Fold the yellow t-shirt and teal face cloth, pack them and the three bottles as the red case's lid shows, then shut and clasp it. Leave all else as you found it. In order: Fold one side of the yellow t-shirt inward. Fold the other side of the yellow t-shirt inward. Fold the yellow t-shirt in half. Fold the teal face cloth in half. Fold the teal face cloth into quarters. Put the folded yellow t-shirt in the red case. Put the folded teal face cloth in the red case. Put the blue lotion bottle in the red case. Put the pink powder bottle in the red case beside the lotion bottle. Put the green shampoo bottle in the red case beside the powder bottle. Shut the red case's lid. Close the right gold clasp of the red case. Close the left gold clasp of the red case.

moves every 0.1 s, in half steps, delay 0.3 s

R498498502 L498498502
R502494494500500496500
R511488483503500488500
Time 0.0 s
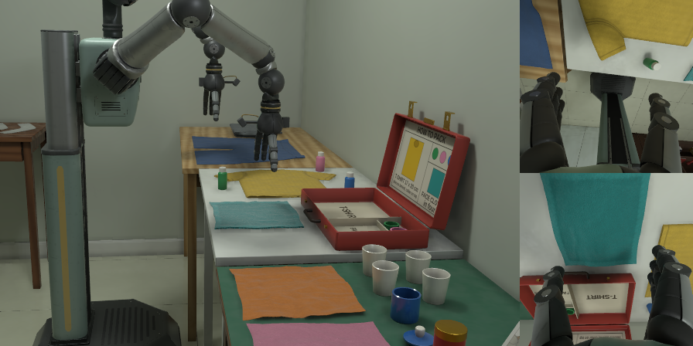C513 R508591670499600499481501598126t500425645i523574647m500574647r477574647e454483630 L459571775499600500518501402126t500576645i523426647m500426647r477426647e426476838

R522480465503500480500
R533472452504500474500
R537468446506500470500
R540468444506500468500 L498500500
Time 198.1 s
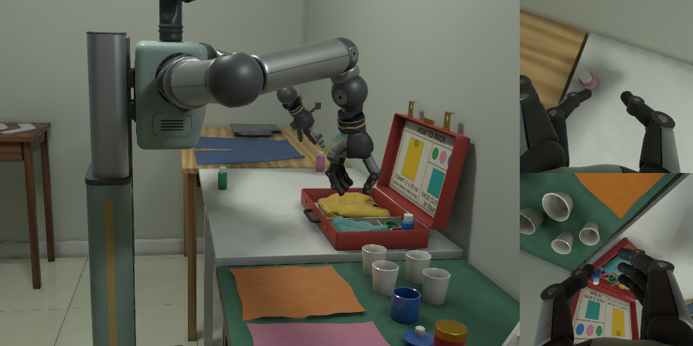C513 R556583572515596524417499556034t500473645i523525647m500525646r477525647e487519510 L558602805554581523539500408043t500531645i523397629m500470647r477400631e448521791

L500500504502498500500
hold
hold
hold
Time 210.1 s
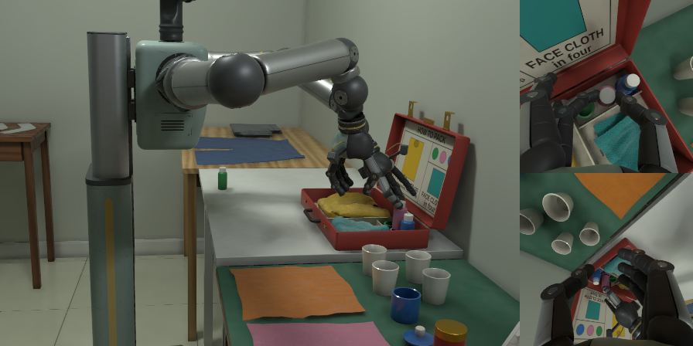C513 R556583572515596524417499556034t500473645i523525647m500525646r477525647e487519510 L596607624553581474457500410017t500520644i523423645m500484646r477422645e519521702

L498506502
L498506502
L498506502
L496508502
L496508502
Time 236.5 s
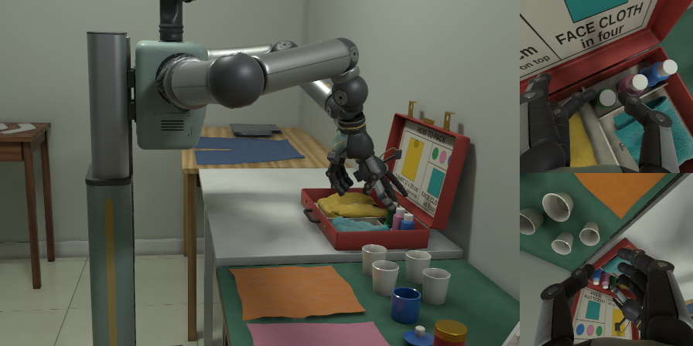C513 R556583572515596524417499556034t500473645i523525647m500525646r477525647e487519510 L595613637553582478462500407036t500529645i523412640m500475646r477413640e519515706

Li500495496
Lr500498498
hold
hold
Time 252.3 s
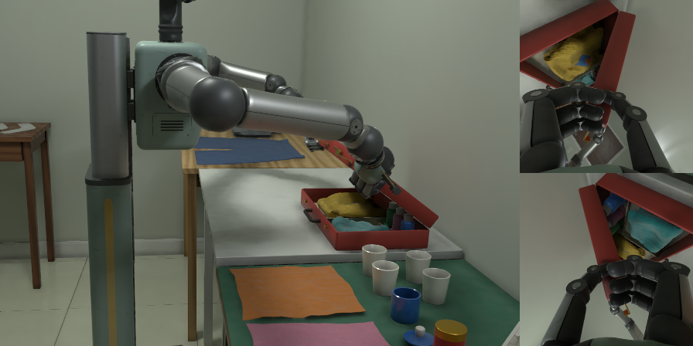C513 R574584593534551579425565490000t500500645i523511608m500511608r477511608e479529507 L558584705554552434575435510000t500500645i523489608m500488608r477489608e454531790

R475528508500500506500 L478528495500500504500
R477530509 L480528495500500506500
R479530511500498504500 L482530495
R481530511498500506500 L484530495500500504500t500504502
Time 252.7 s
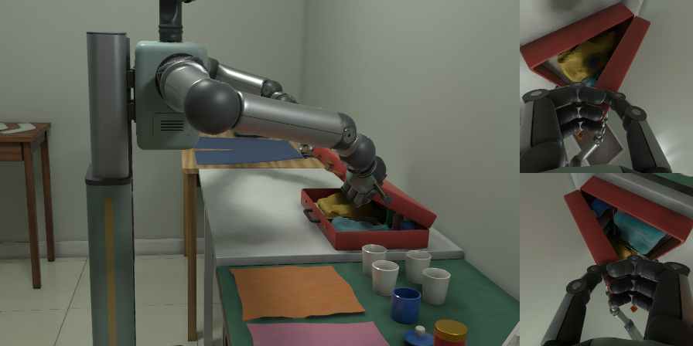C513 R569590593533554578422562490000t500500645i523511608m500511608r477511608e477530506 L554590704553553434577438511000t500500645i523489608m500488608r477489608e452533791

R483528511 L484528495500500504500
R483526509500498504500 L486526495500500504500
R485526509500498504500 L488526495500500504500
R487524511500500504500 L490524495500500504500
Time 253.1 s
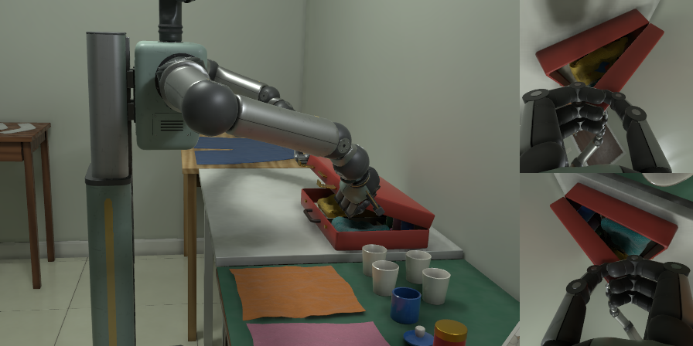C513 R566597592531556576420559489000t500500645i523511608m500511608r477511608e476531506 L550598704551556434580441511000t500500645i523489608m500488608r477489608e451535791

R489522511500500504500 L492522496500500504500
R489520511 L492520496
R491518511498498502500 L494518496500500502500
R491516511498500502500t500494502 L494516496500500502500
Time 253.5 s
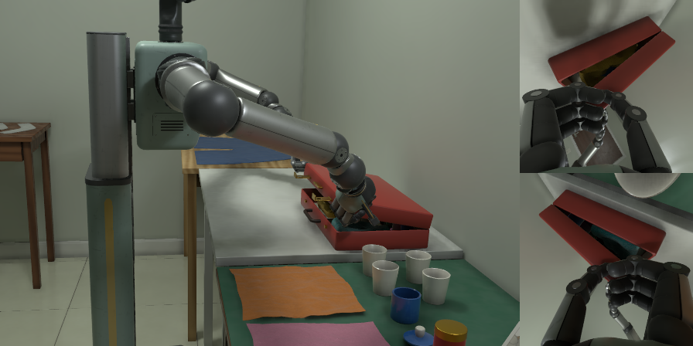C513 R564602592530558576418557489000t500500645i523511608m500511608r477511608e477531506 L548603703549558435582443512000t500500645i523489608m500488608r477489608e452536791

R493514512500500502500 L496514496500502502500t500504502
R493512512 L496512496500502502500
R493510510500498502500 L496510496
R493508512t500494503 L498508496
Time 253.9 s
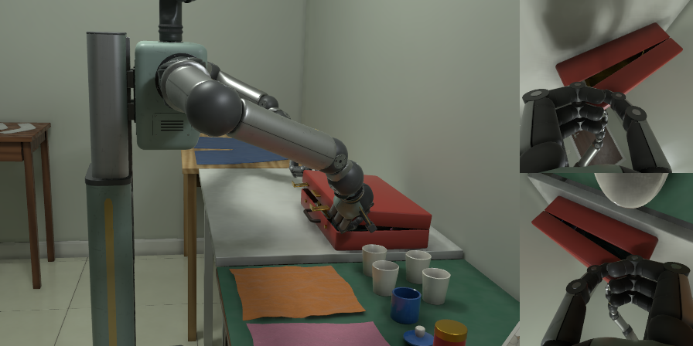C513 R563607592529559575417555489000t500500645i523511608m500511608r477511608e478531506 L547607703548559435583445512000t500500645i523489608m500488608r477489608e452537790

R495508512 L498508496498500502500
R495506512502500502500 L498506494
R495504512t500495503 L498506494500500500500
R495502512500498500500 L498504496500500500500
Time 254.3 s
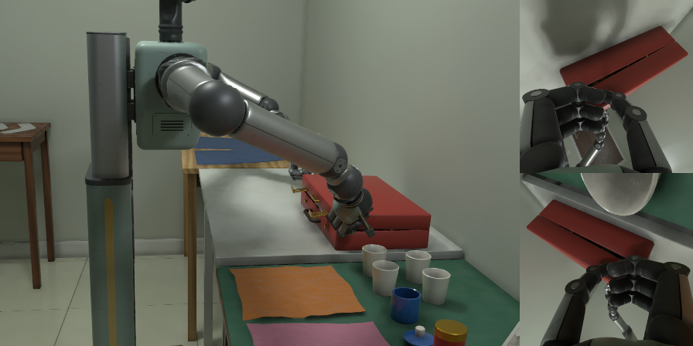C513 R562610592529560575417554488000t500500645i523511608m500511608r477511608e479531507 L547610703547560435584446511000t500500645i523489608m500488608r477489608e453538790

R495502512500498500500 L498502496
R495504512 L498504496
hold
Rt500496503 L498504496
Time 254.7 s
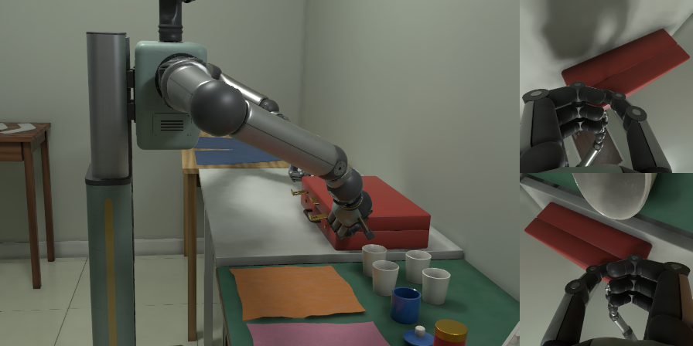C513 R562611592528560574416553488000t500499645i523511608m500511608r477511608e480531507 L546611703547560436584447512000t500500645i523489608m500488608r477489608e454539790

hold
hold
R495500512t500497503 Lt500503501
Rt500497502
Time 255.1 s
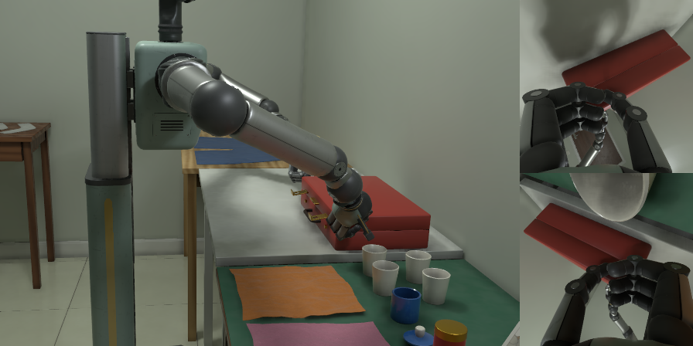C513 R562611592528561574416553489000t500499645i523511608m500511608r477511608e480531507 L546612703547560436584447512000t500501645i523489608m500488608r477489608e454539790

R496500508 L498500498
R496500502 L498500506t500502501
R498498494 L495498514
R501494486t500498501 L495494520t500499500
R499492486t500501499 L497492516t500498499
Rt500503498 L498496508
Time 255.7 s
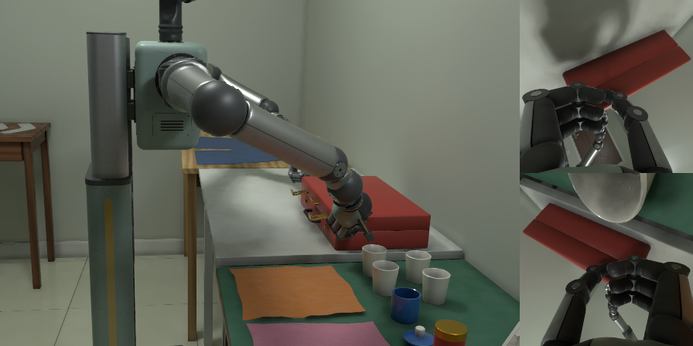C513 R562612591528560575416553488000t500498646i523511608m500511608r477511608e480531507 L546612704547560435584447512000t500502646i523489608m500488608r477489608e453539790

R498498498 Lt500498499
hold
hold
hold
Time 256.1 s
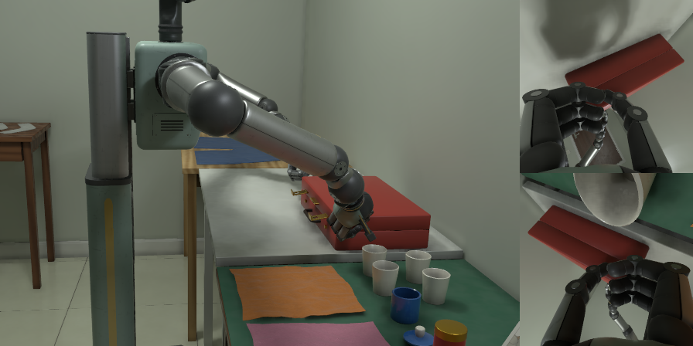C513 R562611589528560575416553488000t500499646i523511608m500511608r477511608e479531507 L546611707547560435584447512000t500501645i523489608m500488608r477489608e451538790

hold
hold
L500500500
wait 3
R498494500 L496494500
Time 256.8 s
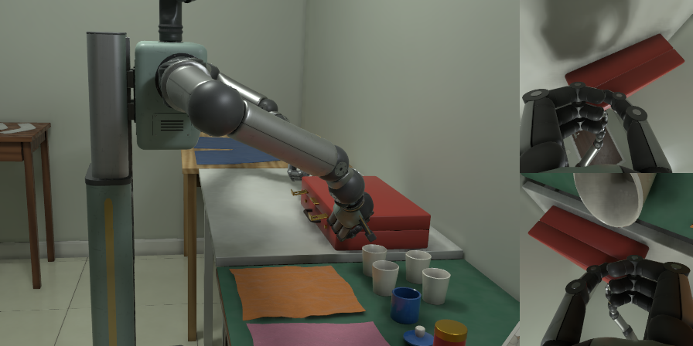C513 R562611589528560575416553488000t500500645i523511608m500511608r477511608e479531507 L546611706547560435584447512000t500500645i523489608m500488608r477489608e452538790

R498484500e504484502 L498484500e504484498
R498470502e506468502 L498470500e504468498
R498458502e506458502 L498458500e504460498
R498448500e500456500 L498448500e500456500
R498446500e500456500 L498446502e500456500
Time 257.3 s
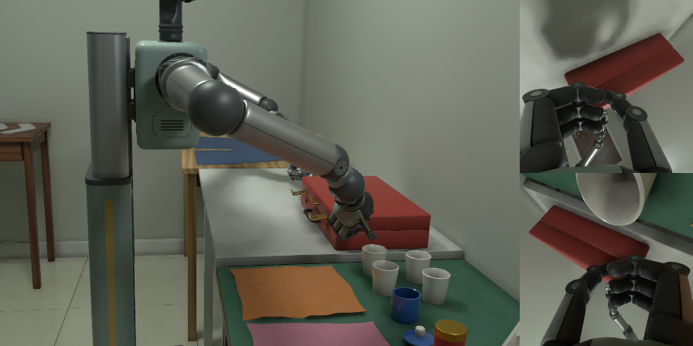C513 R562610589528560575416553488000t500500645i523511608m500511608r477511608e479530506 L546610706547560435584447512000t500500645i523489608m500488608r477489608e452537790

R498450500e502456500 L498450502e502456500
R498454500e504458500 L498456500e504458500
R498458500e504458500 L498460500e504460498
R498456502e504456500 L498458500e504458498
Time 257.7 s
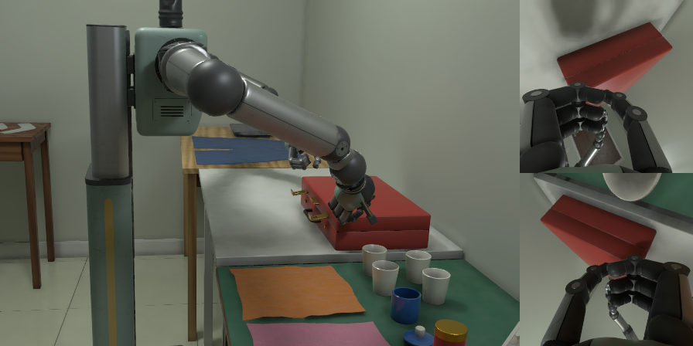C513 R562599589528560575416553488000t500500645i523511608m500511608r477511608e478521506 L546599706547560435584447512000t500500645i523489608m500488608r477489608e451527790

R498456502e504456500 L498456500e504458498
R498456502e506458502 L498456500e504458498
R498460500e506458502 L496460500e504460498
R498468500e510458503 L498468500e506462498
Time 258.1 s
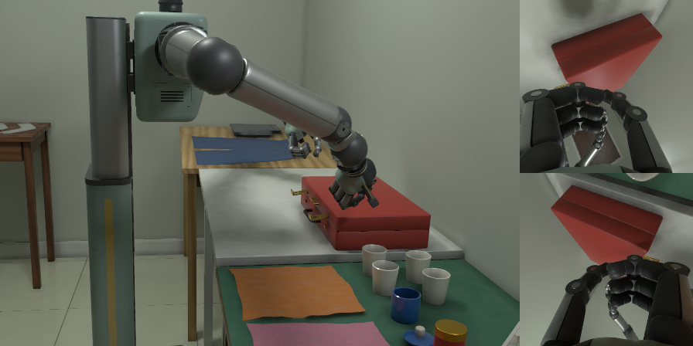C513 R562589589528560575416553488000t500500645i523511608m500511608r477511608e478509506 L546589706547560435584447512000t500500645i523489608m500488608r477489608e451516790

R498482500e510472503 L498482500e506476498
hold
L498500502
hold
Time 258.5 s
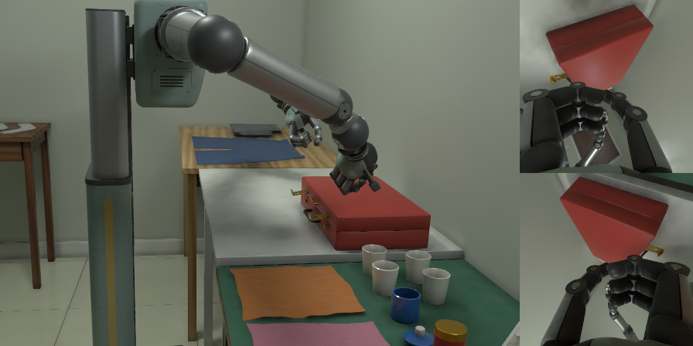C513 R562582589528560575416553488000t500500645i523511608m500511608r477511608e479502506 L546582706547560435584447512000t500500645i523489608m500488608r477489608e452509790

hold
hold
R494498502502504502500 L500498496500498502500
R490500505504510506500 L503500490502498504500
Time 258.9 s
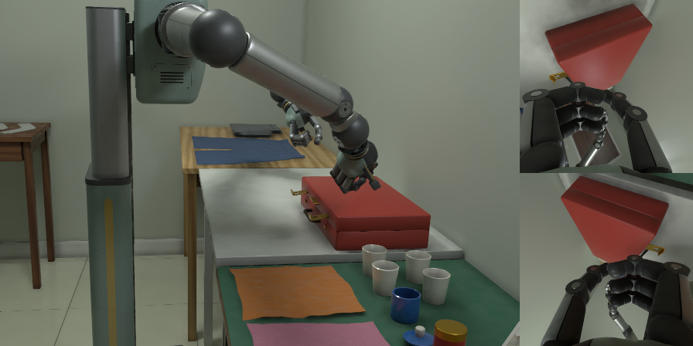C513 R562581589528560575416553488000t500500645i523511608m500511608r477511608e479501507 L546581706547560435584447512000t500500645i523489608m500488608r477489608e452508790

R486504507505516508500 L505500484504496506500
R482506507509522511500 L507500480503494508500
R477508509511526513500 L509502477503492510500
R475510512511528513500 L512504475505492512500
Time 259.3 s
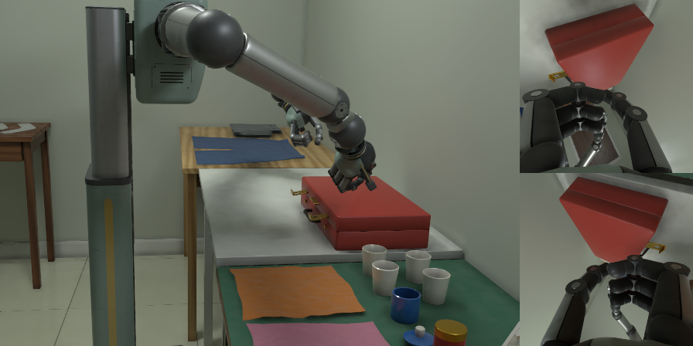C513 R561581590530560574414551493000t500500645i523511608m500511608r477511608e478501506 L547582705546562436585449512000t500500645i523489608m500488608r477489608e453508790

R475512512511528513500 L512506473505492512500
R477512513511528513500 L512506473505492512500
R477512515511528515500 L512506471505492512500
R477512515511528515500 L512506471505492510500
